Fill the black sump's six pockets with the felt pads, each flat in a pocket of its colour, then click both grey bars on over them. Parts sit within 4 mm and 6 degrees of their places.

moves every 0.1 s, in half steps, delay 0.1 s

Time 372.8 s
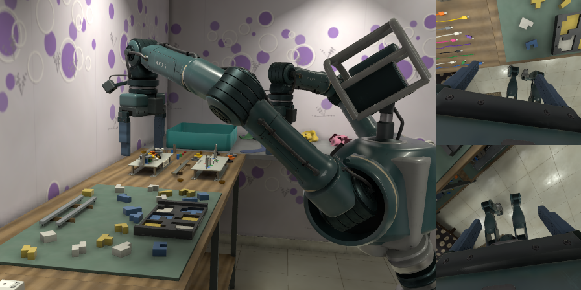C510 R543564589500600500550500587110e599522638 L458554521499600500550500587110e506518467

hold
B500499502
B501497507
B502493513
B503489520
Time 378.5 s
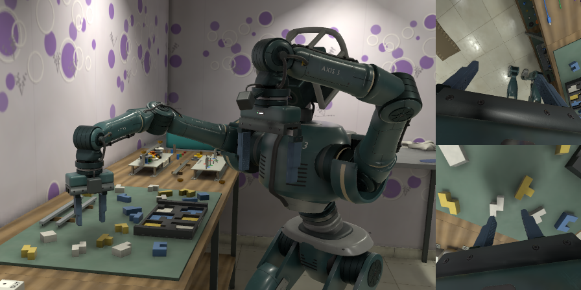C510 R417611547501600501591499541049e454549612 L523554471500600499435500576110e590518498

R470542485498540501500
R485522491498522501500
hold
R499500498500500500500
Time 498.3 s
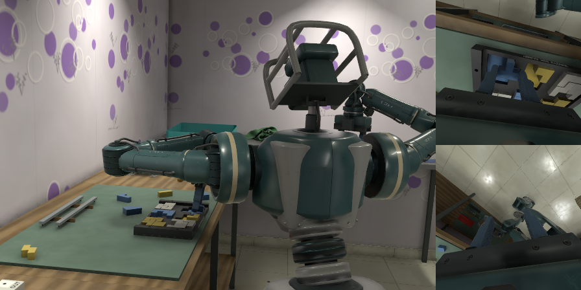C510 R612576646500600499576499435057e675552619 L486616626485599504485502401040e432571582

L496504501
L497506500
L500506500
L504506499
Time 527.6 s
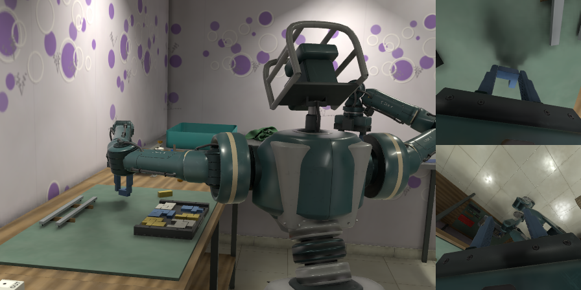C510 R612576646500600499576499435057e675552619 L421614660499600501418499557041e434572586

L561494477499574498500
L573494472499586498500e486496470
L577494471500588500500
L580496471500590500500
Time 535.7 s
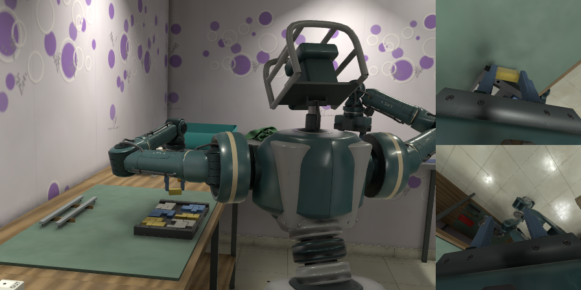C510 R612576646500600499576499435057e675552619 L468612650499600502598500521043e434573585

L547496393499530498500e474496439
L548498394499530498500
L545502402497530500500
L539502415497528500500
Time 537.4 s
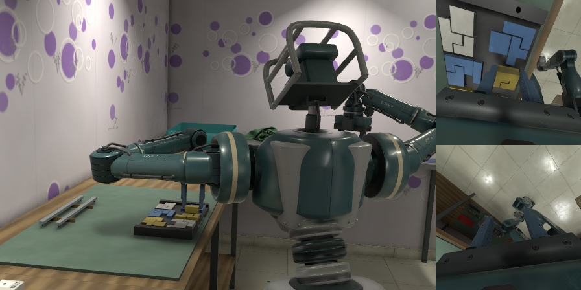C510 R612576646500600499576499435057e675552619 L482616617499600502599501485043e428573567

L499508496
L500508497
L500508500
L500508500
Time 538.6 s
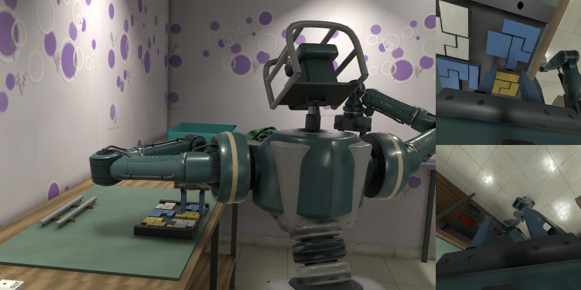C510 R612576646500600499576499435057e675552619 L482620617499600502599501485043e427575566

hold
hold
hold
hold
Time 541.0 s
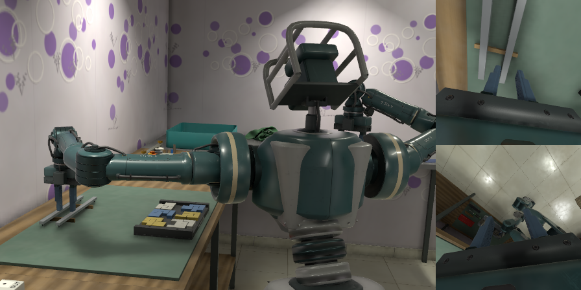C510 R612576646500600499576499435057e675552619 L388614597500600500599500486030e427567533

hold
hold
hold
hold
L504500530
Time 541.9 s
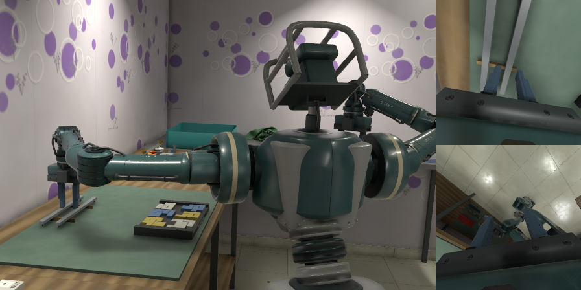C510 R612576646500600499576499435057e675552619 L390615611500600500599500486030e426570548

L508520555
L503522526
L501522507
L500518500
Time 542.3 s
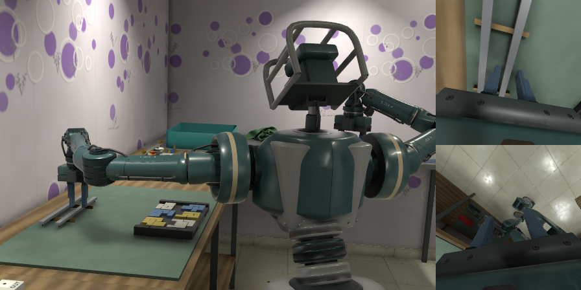C510 R612576646500600499576499435057e675552619 L392619621500600501599500486030e426572554

L500510500501500502470
hold
hold
hold
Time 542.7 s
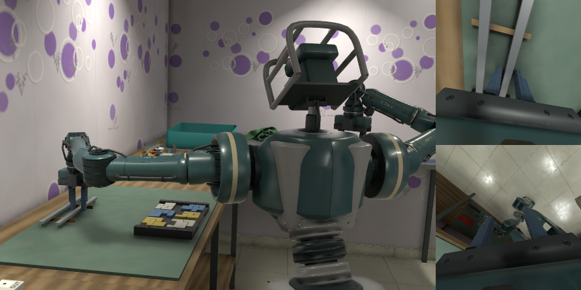C510 R612576646500600499576499435057e675552619 L392621621500600501599501486015e426572554

hold
hold
hold
L500488500
L500474500
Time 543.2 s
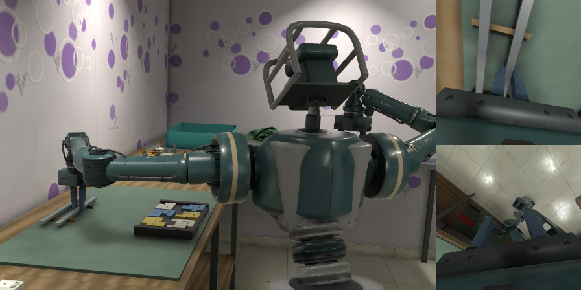C510 R612576646500600499576499435057e675552619 L392621621500600501599501486013e426572554

L500466500
L504464499
L525474496
L551486493
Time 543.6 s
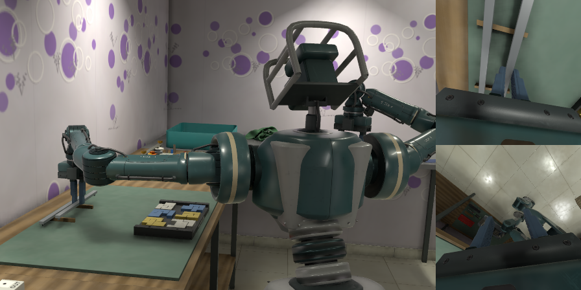C510 R612576646500600499576499435057e675552619 L393614621499600501599501486013e426571553

L584492489
L608494484
L620496483
L620496483
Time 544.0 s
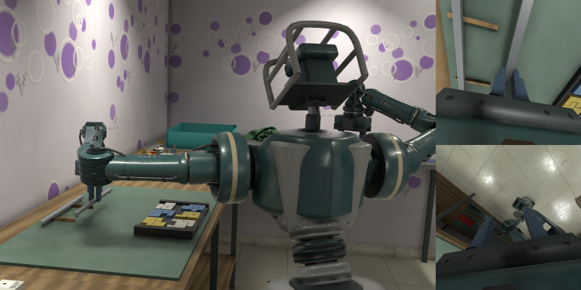C510 R612576646500600499576499435057e675552619 L412612618498600502599502486013e426569544

L620498483
L620498483499502498500
L621500484
L623500483
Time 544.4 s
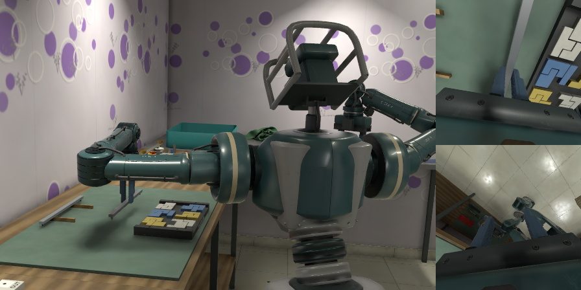C510 R612576646500600499576499435057e675552619 L438612615498600501599502485013e426569541

L623500483
Re500502500 L618500484e497502538
L610502486
L598504488
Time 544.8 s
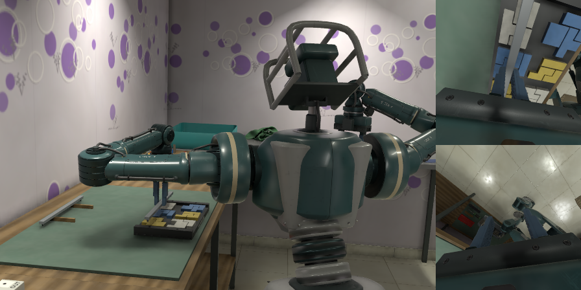C510 R612576646500600499576499435057e675552619 L463612611498600502599502485013e426569549

L578506488
L553506493
L529508497
L510512500
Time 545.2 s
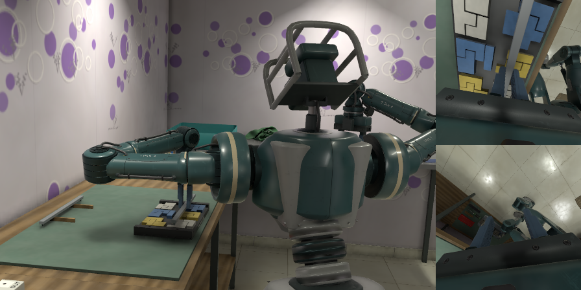C510 R612576646500600499576499435057e675552619 L478613609498600502599502485013e426571557

L500510500
hold
hold
hold
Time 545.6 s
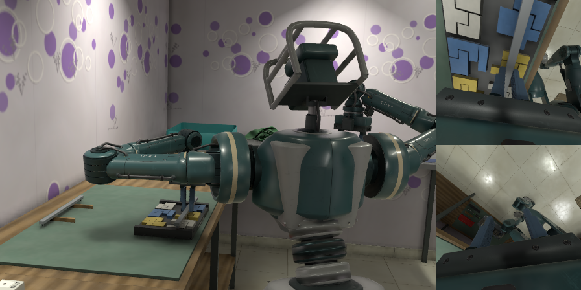C510 R612576646500600499576499435057e675552619 L479615609499600502599501485013e426571557

L501500502
L501502502499502498500
L500506500
L500506500
L500506500
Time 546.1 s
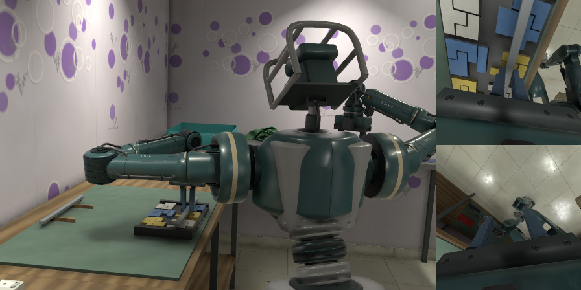C510 R612576646500600499576499435057e675552619 L479616609500600501599501484013e426571557

L500506500
L500504500
hold
hold
L500504500
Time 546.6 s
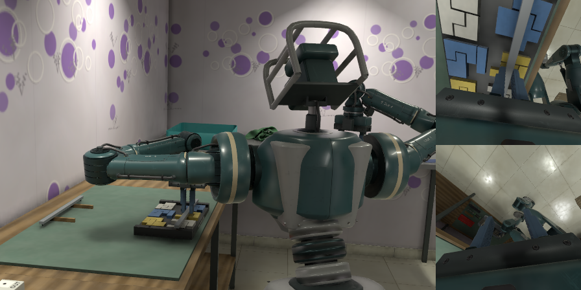C510 R612576646500600499576499435057e675552619 L479617609499600501599501484013e426572557

L500508500
L500510500
L500512500
L500516500
L500520500
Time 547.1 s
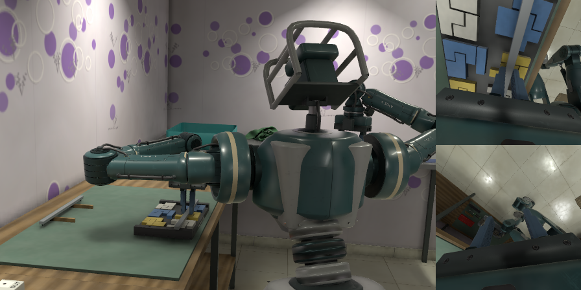C510 R612576646500600499576499435057e675552619 L479618609499600502599501484013e426572557

L499524498
L500524500
L500526500
hold
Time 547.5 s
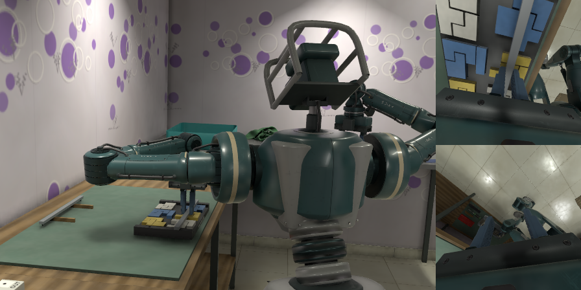C510 R612576646500600499576499435057e675552619 L479618609499600502599501484013e426572556

hold
L500516500
L500508500
L500500500
L500494500
hold
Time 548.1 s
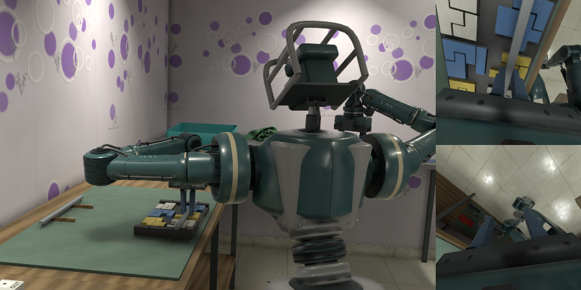C510 R612576646500600499576499435057e675552619 L479618609499600502599501484013e426572556

L500494500500500500500
hold
hold
L500498500
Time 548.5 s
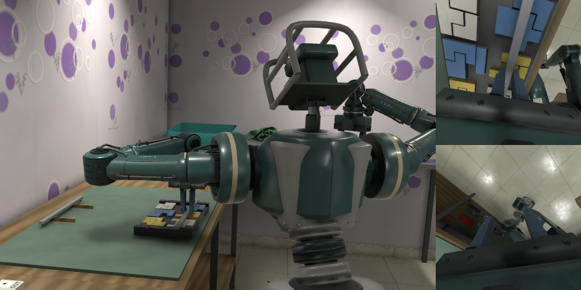C510 R612576646500600499576499435057e675552619 L479617609500600502599500484013e426572556

L500500500501500502515
hold
hold
hold
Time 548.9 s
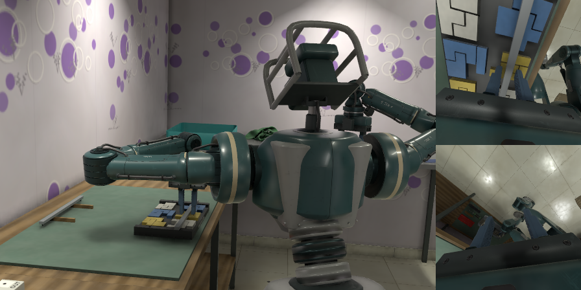C510 R612576646500600499576499435057e675552619 L479617609500600502599501484028e426572556

L500498500
L500478500
L496462501
L475468497
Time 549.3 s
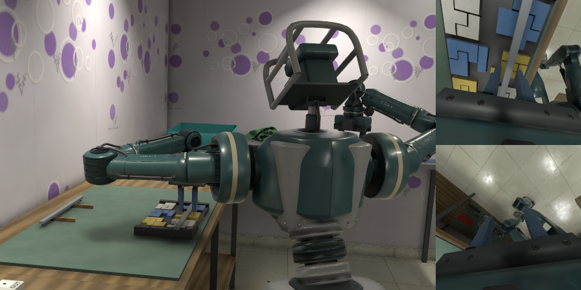C510 R612576646500600499576499435057e675552619 L478613609499600502599501484028e426571556

L447482494498500501503
L414490489
L390492488
L378494488500498500500
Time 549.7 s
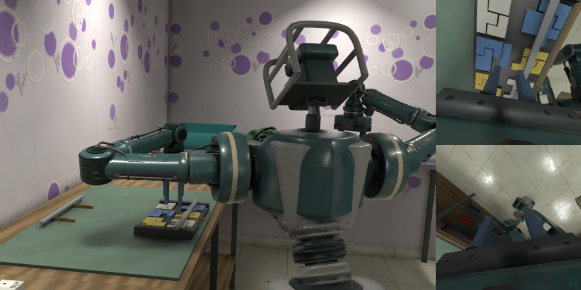C510 R612576646500600499576499435057e675552619 L461610607499600501599501484031e426568542

L376498487
L376502487
L378502488
L378502488
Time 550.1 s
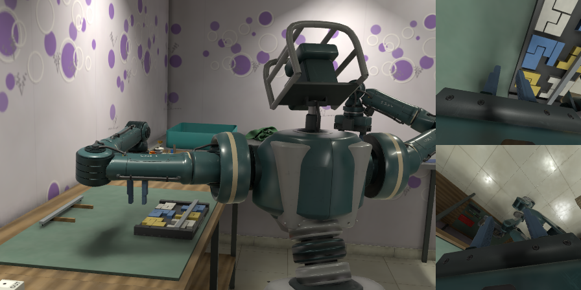C510 R612576646500600499576499435057e675552619 L434609605500600501599501485031e428566530

L378504488
L376504490e497506503
L376504490e496510514
L378506488500498503500
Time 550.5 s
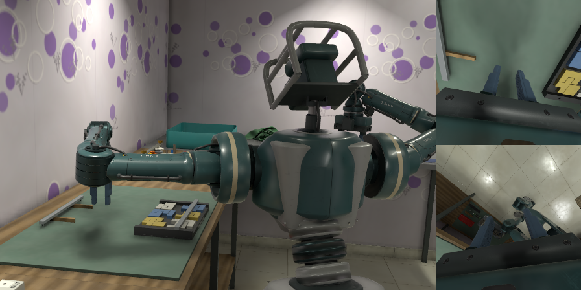C510 R612576646500600499576499435057e675552619 L407610602500600501599500485031e428566530

L380510489
L388512492
L400514494
L424514495
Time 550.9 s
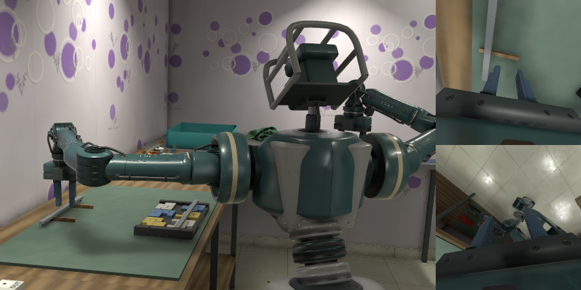C510 R612576646500600499576499435057e675552619 L383612599500600500599500486031e426568538

L448512499
L473506501
L491502502
hold
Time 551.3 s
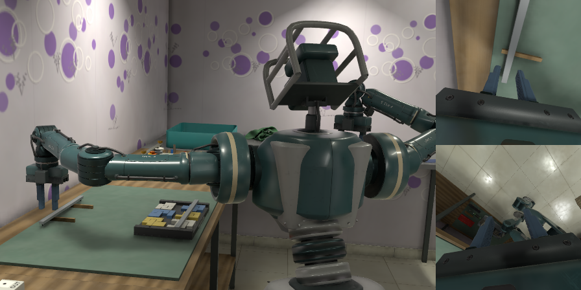C510 R612576646500600499576499435057e675552619 L376614598500600500599500486031e426569543

hold
hold
L503502529
L508502561
L513506590
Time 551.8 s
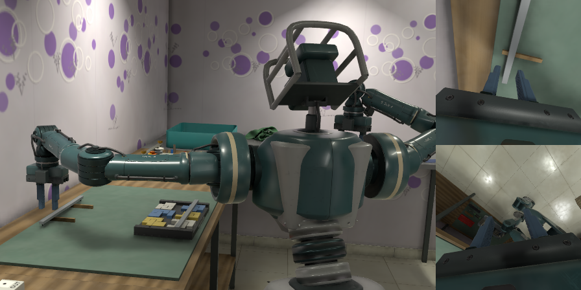C510 R612576646500600499576499435057e675552619 L377614603499600500599501486031e426570548

L514510600
L513518582e506504575
L508524555
L503526526
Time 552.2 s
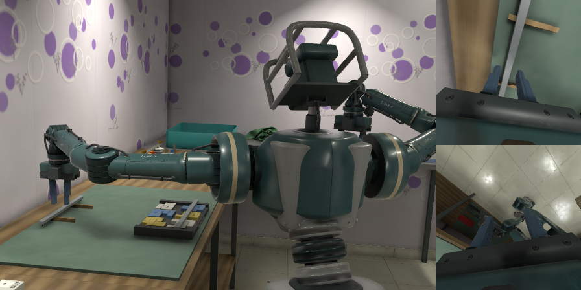C510 R612576646500600499576499435057e675552620 L379617621500600500599500486031e427571564

L501524507
L499516498
L499510498503500500469
L500506500
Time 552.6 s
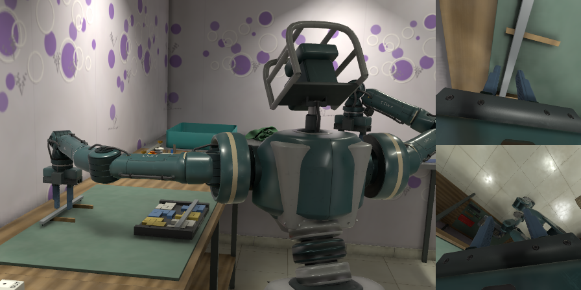C510 R612576646500600499576499435057e675552619 L380621623499600500599501486030e427573564

hold
hold
hold
hold
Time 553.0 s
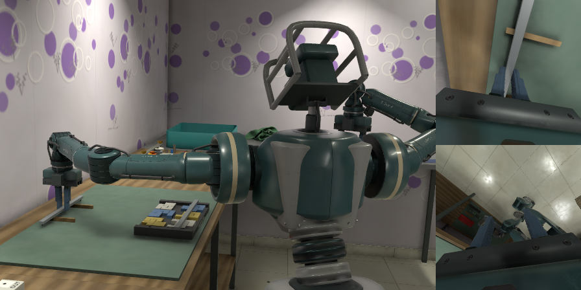C510 R612576646500600499576499435057e675552619 L380622623499600501599501486013e427573564

L500496500
L500486500
L500474500
L500466500
L504466499
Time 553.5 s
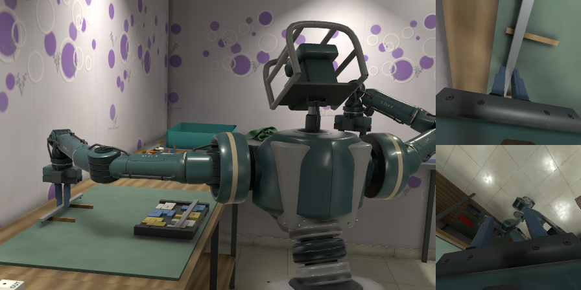C510 R612576646500600499576499435057e675552619 L380618623499600501599501486013e427572565

L526476497
L555486492
L590490487
L615492484499500498500
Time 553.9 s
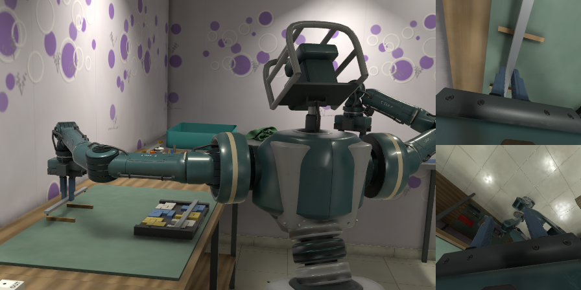C510 R612576646500600499576499435057e675552619 L388613622498600501599502486013e426571555

L630496482
L633498483
L631498481
L631500481
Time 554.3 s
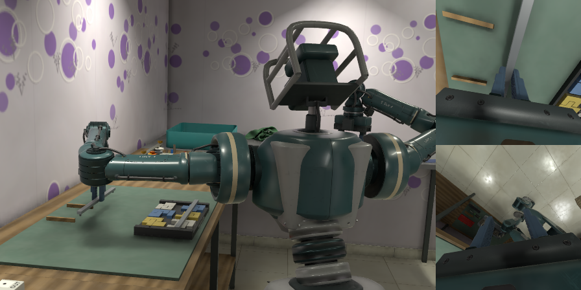C510 R612576646500600499576499435057e675552620 L415612618498600501599503486013e426569543

L630500482
L628500484
L620502483500502497500
L607504486
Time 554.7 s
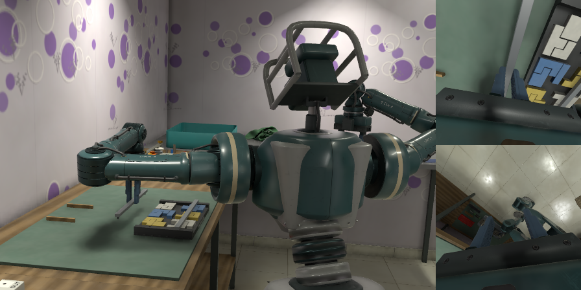C510 R612576646500600499576499435057e675552620 L442612614498600502599503486013e426569542

L584506489
L559508493499500498500
L532510498
L510512500
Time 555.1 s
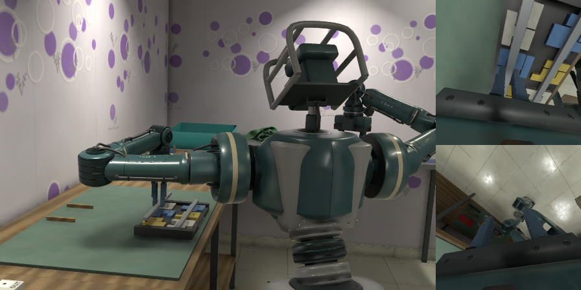C510 R612576646500600499576499435057e675552619 L458614612498600502599502485013e426570545

L502510499
L500504500
hold
hold
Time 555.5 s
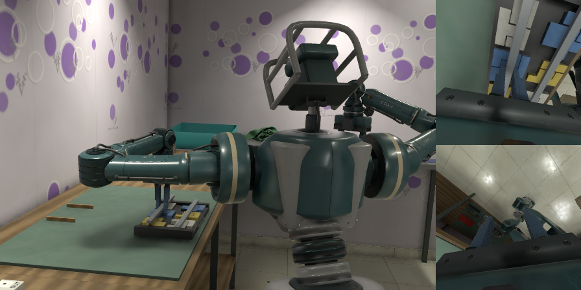C510 R612576646500600499576499435057e675552619 L459615612499600502599502485013e426570545

L500500500
L502502499500502500500
L502504499
L500506500
L500506500
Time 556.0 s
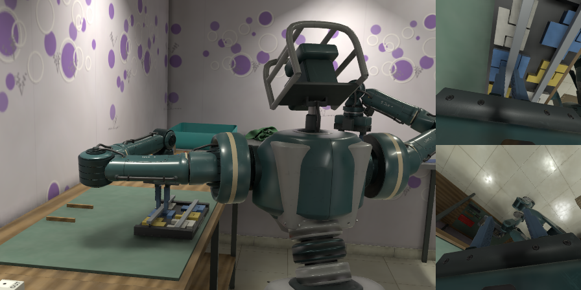C510 R612576646500600499576499435057e675552619 L459616612499600501599502484013e426570545

L500508500
hold
hold
hold
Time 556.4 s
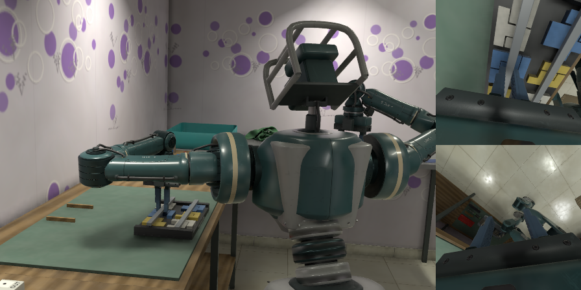C510 R612576646500600499576499435057e675552619 L459617612499600501599502484013e426570545

L500502500
L500506500
L500510500
L500510500
L500512500
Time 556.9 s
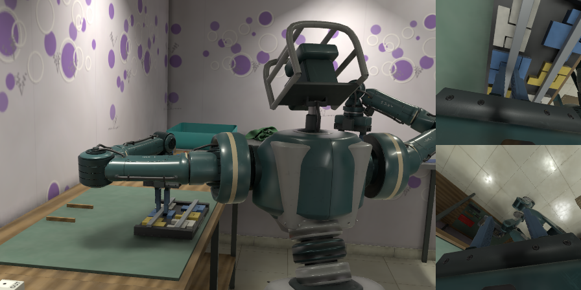C510 R612576646500600499576499435057e675552619 L459618612498600502599502484013e426570545

L500514500
L500518500
L500522500
hold
hold
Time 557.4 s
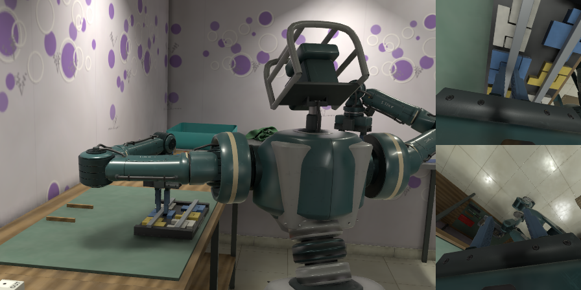C510 R612576646500600499576499435057e675552619 L459618612498600502599502484013e426570545

L500514500
L500506500
L500502500
L500498500
L500496500
hold
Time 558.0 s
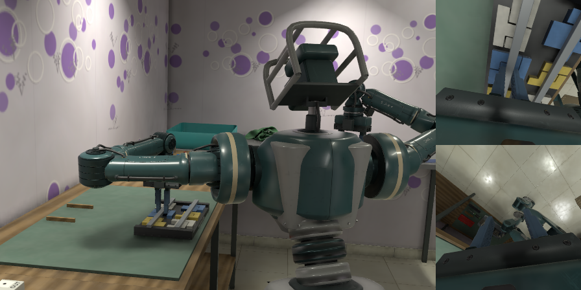C510 R612576646500600499576499435057e675552619 L459618612498600502599502484013e426570545

hold
L500498500
L500498500499500498515
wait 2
L500502500
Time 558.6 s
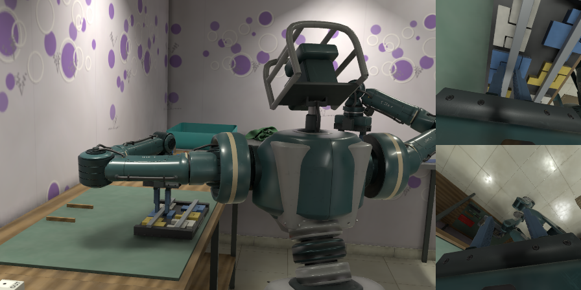C510 R612576646500600499576499435057e675552619 L459618612499600502599501484028e426570545

L500498500
L500480500
L501458502500500500532
L509448505e496494521
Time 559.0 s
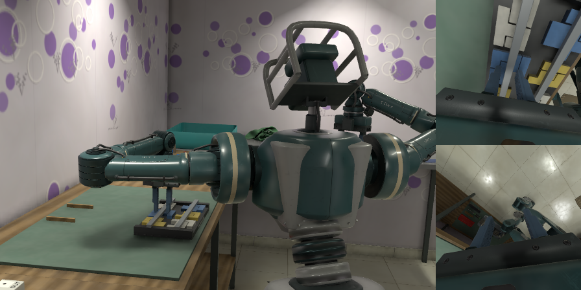C510 R612576646500600499576499435057e675552619 L459615612499600501599501484028e426570545

L522440511e498494535
Re502500499 L536422520e501492561
L550404527e507488585
L564400531e515474604
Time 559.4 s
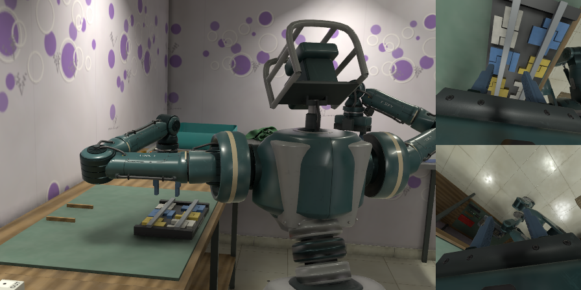C510 R612576646500600499576499435057e675552619 L465599615499600502599501484060e426568558

L573408536e523452605
L577428538e529436590
L575452539e532434572
L565478532e529448551
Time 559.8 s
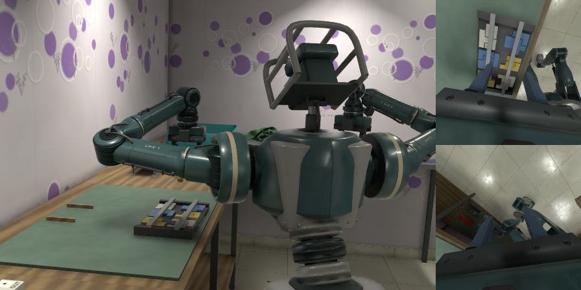C510 R612576646500600499576499435057e675552619 L481581623499600502599501484060e432556578

L549496525e522464534
L526504513e513480516
L508502504
hold
